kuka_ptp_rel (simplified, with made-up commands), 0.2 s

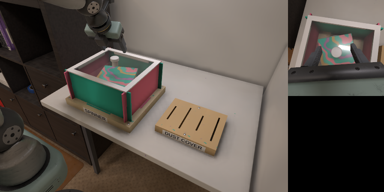R joints -9 -13 -24 125 20 38 -44, 453 -70 231, 56 15 -82, 26 -97 0, 72. Torso joints 352. Base. Camera -55 -499 507, 69 40 -61, 51 -86 0

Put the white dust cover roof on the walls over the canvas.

PTP_REL {A1 -0.68, A2 -1.42, A3 0.18, A4 -4.13, A5 -3.31, A6 4.75, A7 4.16}
